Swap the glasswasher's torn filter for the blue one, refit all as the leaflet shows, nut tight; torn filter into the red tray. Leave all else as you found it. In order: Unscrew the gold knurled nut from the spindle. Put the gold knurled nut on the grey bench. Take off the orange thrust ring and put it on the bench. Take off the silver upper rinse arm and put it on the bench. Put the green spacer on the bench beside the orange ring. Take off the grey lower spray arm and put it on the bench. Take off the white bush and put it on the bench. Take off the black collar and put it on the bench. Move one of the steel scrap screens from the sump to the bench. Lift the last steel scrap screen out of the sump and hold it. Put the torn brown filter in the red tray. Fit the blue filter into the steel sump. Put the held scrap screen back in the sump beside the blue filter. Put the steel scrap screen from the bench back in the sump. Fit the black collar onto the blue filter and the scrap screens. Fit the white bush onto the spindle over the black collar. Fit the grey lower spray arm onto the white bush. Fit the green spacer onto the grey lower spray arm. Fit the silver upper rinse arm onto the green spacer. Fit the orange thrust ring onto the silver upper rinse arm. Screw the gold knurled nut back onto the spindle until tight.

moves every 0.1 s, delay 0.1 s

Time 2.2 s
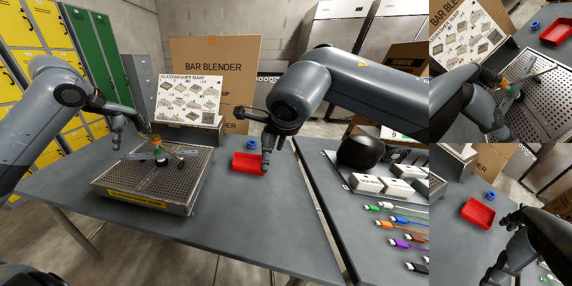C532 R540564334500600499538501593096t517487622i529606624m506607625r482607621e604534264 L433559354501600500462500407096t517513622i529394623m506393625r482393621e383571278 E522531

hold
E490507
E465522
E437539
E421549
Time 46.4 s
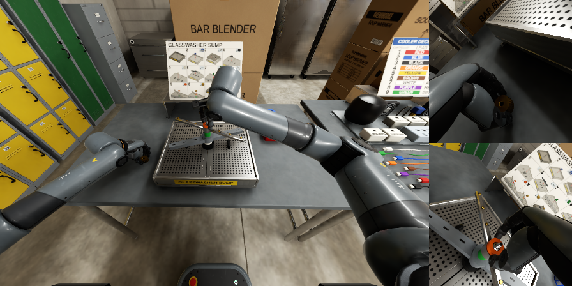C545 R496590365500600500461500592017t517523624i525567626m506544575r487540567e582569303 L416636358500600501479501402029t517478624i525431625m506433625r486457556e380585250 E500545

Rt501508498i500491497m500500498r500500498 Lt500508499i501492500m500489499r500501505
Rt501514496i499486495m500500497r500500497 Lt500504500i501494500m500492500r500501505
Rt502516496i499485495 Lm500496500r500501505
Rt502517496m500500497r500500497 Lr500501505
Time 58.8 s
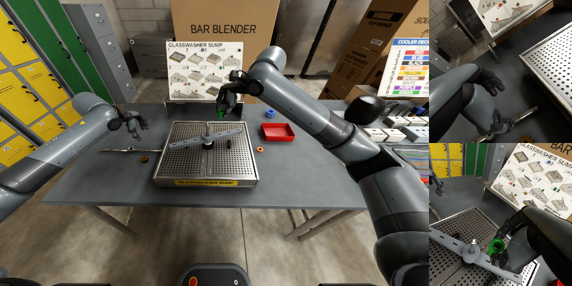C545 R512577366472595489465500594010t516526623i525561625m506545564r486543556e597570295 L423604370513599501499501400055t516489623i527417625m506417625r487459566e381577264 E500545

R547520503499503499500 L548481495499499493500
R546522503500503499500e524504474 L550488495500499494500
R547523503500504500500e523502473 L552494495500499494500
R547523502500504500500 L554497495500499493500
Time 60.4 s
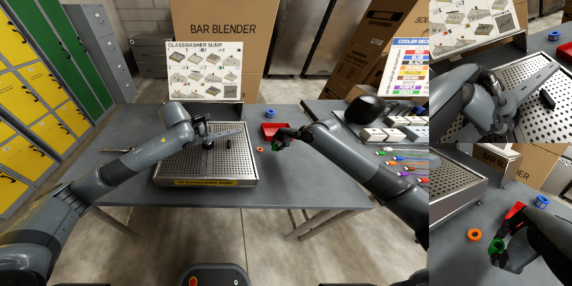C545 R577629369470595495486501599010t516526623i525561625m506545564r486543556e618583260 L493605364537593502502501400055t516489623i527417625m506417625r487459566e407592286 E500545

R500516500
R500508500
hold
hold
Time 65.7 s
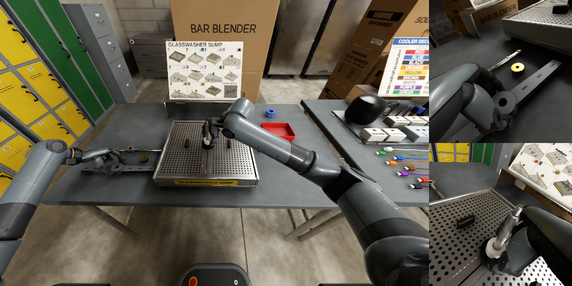C545 R496611365472595487460501592029t517515624i526578625m506544575r487540566e587587293 L393634343535593489470500405039t517483623i526426625m506428624r486458556e386598240 E500545

hold
hold
Rt500507500i499495500 Lt502483497i499509498m500507498
L500500500t500498500i500501500m500501500
R500501500 Lt500501500i500499500m500499500
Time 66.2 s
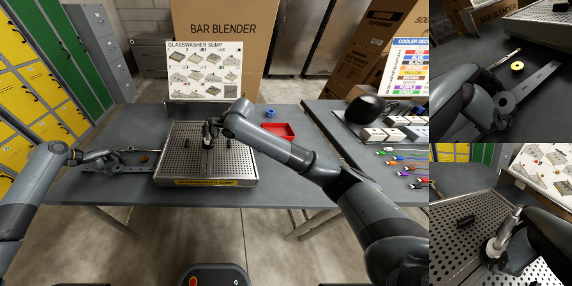C545 R496611365472595487460501592028t517516624i526577625m506544575r487540566e587587293 L392635343535593489470500405039t517483623i526426625m506428624r486458556e386598240 E500545

Rt500505500i499495500 Lt500501500i500499500m500499500
Rt500499500i499495500 Lt500501500i500498500m500498500
Ri499495500 Lt500502500i500498500m500497500
Rt500502500i500499500 Lt500507500i501492500m500491500r500501503
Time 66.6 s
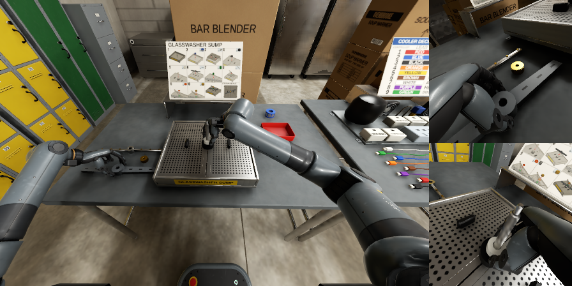C545 R496612365472595487460501592019t517522624i526571625m506544575r487540566e587587293 L392635343535593489470500405044t517485624i526424625m506426625r486458556e386598240 E500545

Rt501509498i500495498m500500499r500500499 Lm500490500r500501505
Rt501516497i499490497m500500497r500500497 Lt500504500m500493500r500501505
Rt502518496i499485496 Lt500501500i500499500r500501506
Rt502516496m500500497r500500497 Lt500499500r500501505
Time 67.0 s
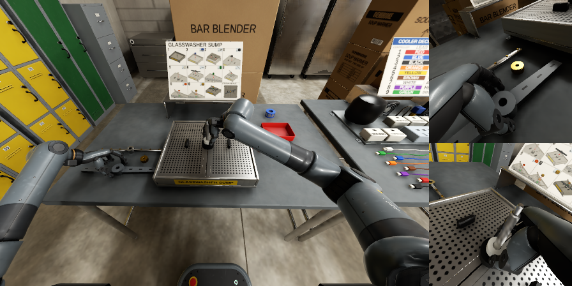C545 R496612365472595487460501592017t516523623i526569624m506544574r487540565e587587293 L392635343535593489470500405058t517491624i527416625m506416625r487459561e386598240 E500545

Rm500500497r500500497 Lr500501504
R501498501m500500497 L500497500t500502500i500497500m500497500
R501490501m500500497r500500497 L501485500r500500501
R500480500m500500497r500500497 L503473501i500497500r500500501
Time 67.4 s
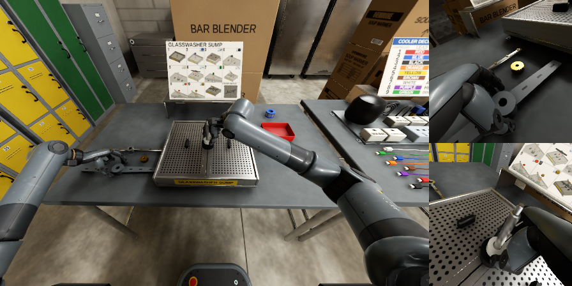C545 R496612365472595487460501592016t516523623i525568625m506544570r487540562e587587293 L393634343535593489470500405058t517491624i527416625m506416625r487460566e386598240 E500545

R500468500 L513467504500501500500
R501459500m500500497r500501498 L525468507
R501454500 L537473511500502500500
R501453500 L545478513501503501500
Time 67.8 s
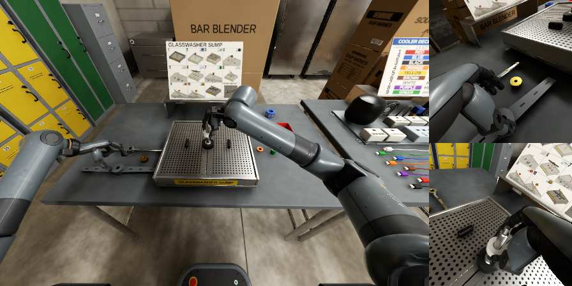C545 R496599365472595487460501592016t515523623i525568625m506544567r487541559e587582296 L398621345535593489469500405063t517493624i527414625m506413625r487460567e385595242 E500545

R503453499m500501498r500501499 L548481514
R509457498500501500500 L549482514500502500500
R525475494500502500500 L550483515500503500500
R542496491500504500500 L551486515501503501500
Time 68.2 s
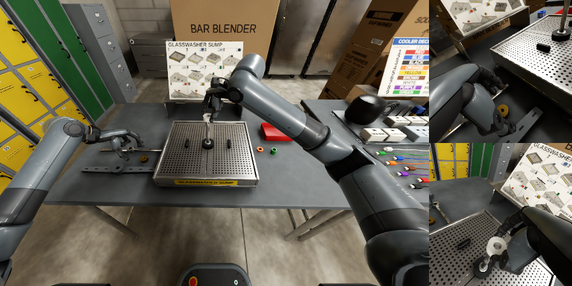C545 R498578365472595488461501592017t515524623i525569625m506545564r487542557e587573300 L419612351534593488465500406063t517493624i527414625m506413625r487460567e386594250 E500545

R549510490500505500500e537507473 L552488515501502501500
R549517489500504500500e537507469 L552490515501502500500
R545523490499504500500 L551492515501503500500
R542528491499504500500 L551493515
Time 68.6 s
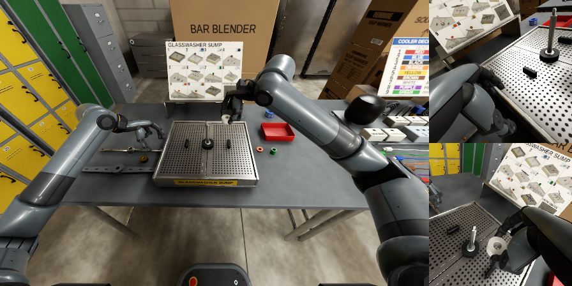C545 R517581360471595490467500594017t515524623i525569625m506545564r487542557e601575289 L441607358532594487462500408063t517493624i527414625m506413625r487460567e390594262 E500545

R541530491500504500500t504516497r500501499 L551494515501502501500
R541532491500504500500 L551495515501503501500
R540532491500504500500 L551496515
R540532491500505500500 L551497514501502500500
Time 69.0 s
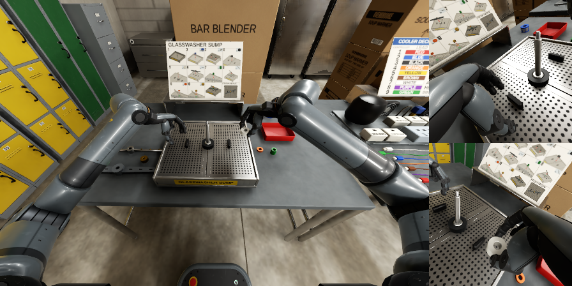C545 R536594356471595492473500596017t516524623i525569625m506545564r486543556e613580273 L464604364530594486458500409063t517493624i527414625m506413625r487460567e399594277 E500545

R539532492499505499500 L546503508501502500500
R537534492499504499500 L540509502
R530539493500504500500 L532516495
R521544495500504500500 L525521490
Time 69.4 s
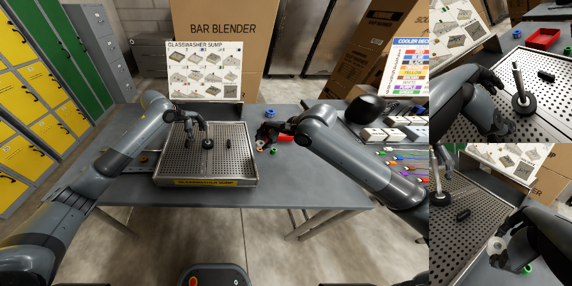C545 R553608352470595493480501598017t516524623i525569625m506545564r486543556e620582257 L485606368529595486455500411063t517493624i527414625m506413625r487460567e409594286 E500545

R510543497500504500500 L516521492
R502540499500503499500 L508519496500500500500
R500534500 L502511498
R499527500 L500504499
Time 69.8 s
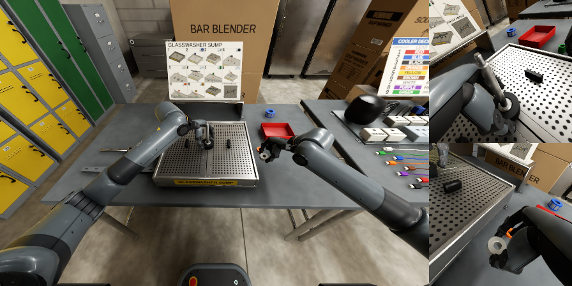C545 R558627350470595495485501599017t516524623i525569625m506545564r486543556e619588249 L493614365529595486455500410063t517493624i527414625m506413625r487460567e412599285 E500545

R500521500
R500516500
R500509500
hold
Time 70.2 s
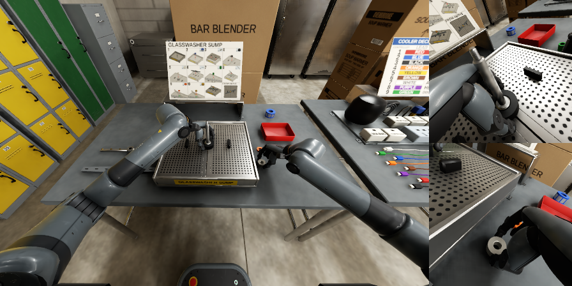C545 R558636351470595495485500599017t516523624i525569625m506545564r486543556e617591248 L493615365529595486455500411063t517493624i527414625m506413625r487460567e413599284 E500545

hold
hold
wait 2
R499503500t501508498i499492498 L501501501t500495500i500504500m500505500
R499501500t501500500i500499500
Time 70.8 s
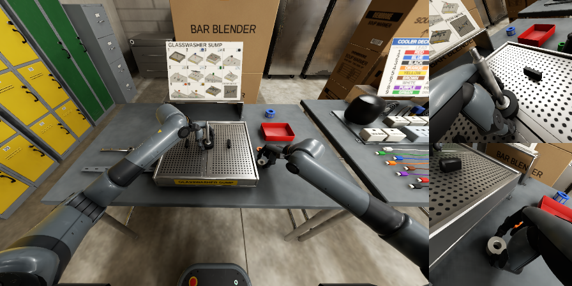C545 R559636351471595495485501599017t517524623i526569625m506545564r486543556e617591249 L493615365529595486455500410063t517493624i527414625m506413625r487460567e413599284 E500545

Rt500499500i500501500 Lt500495500i500504500m500505500
R500501499t500498500i500501500 Lt500496500i500505500m500505500
Rt500498500i500502500 L500500500t500496500m500505500
Rt500496500i500502500 Lt500496500i500505500m500505500
